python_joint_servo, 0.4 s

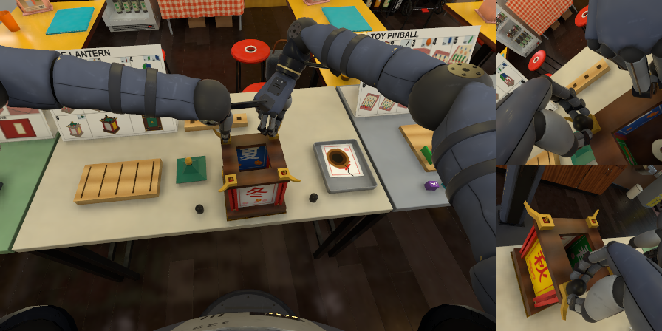R joints 84 14 -95 51 125 -92 -107, 562 -69 219, 0 -1 -100, -78 63 0, 18, tips 14 31 124, 24 64 125, 6 64 125, -10 43 56, -22 42 51. L joints 94 26 -110 108 50 -74 98, 544 60 219, -1 0 -100, -100 -9 1, 17, tips 15 -30 124, 24 -61 126, 6 -62 125, -10 -43 56, -22 -41 51. Torso joints 794. Base. Head 0 56. Camera 122 0 693, 56 0 -83, 0 -100 0
right.servo_j([1.473, 0.253, -1.663, 0.882, 2.188, -1.603, -1.864])
right.gripper.move(0.018)
right.move_thumb(0.014, 0.031, 0.124)
right.move_index(0.024, 0.064, 0.125)
right.move_middle(0.006, 0.064, 0.125)
right.move_ring(-0.010, 0.043, 0.056)
right.move_little(-0.022, 0.042, 0.051)
left.servo_j([1.649, 0.455, -1.912, 1.882, 0.873, -1.285, 1.713])
left.gripper.move(0.017)
left.move_thumb(0.015, -0.030, 0.124)
left.move_index(0.024, -0.061, 0.126)
left.move_middle(0.006, -0.062, 0.125)
left.move_ring(-0.010, -0.043, 0.056)
left.move_little(-0.022, -0.041, 0.051)
torso.move(0.794)
base.move(0.000, 0.000, 0.000)
head.move(-0.002, 0.978)

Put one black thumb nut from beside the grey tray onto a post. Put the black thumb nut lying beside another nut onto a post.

right.servo_j([1.484, 0.537, -1.682, 1.322, 2.125, -1.061, -1.132])
right.gripper.move(0.003)
right.move_thumb(0.016, 0.041, 0.121)
right.move_index(0.023, 0.059, 0.124)
right.move_middle(0.006, 0.060, 0.123)
right.move_little(-0.021, 0.041, 0.051)
left.servo_j([1.752, 0.591, -2.052, 1.851, 1.086, -0.670, 0.894])
left.gripper.move(0.002)
left.move_thumb(0.015, -0.042, 0.120)
left.move_index(0.023, -0.054, 0.123)
left.move_middle(0.006, -0.057, 0.123)
left.move_little(-0.021, -0.041, 0.052)
